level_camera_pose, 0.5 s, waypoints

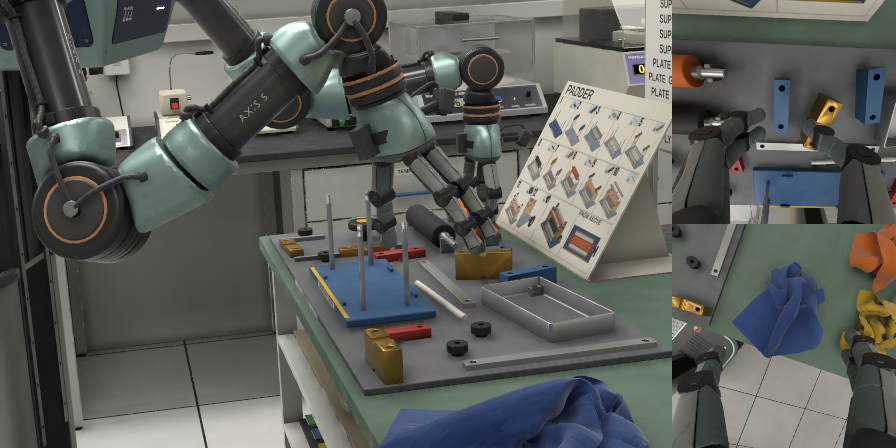R 82 274 1097, 31 95 3, 58 -17 -80, 126, tips 0 -75 146, 12 74 147, -12 74 147. L 218 411 1767, 0 100 0, 18 0 -98, 40, tips 0 29 146, 12 -28 147, -12 -28 147. Base. Camera 1332, -1 23 97, 100 5 0
R520569524531595503558483420126t500500500i500500500m500500500 L554603692500600500518500402040t500500500i500500500m500500500 B500500500

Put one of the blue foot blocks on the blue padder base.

L555619692500600500520500402040
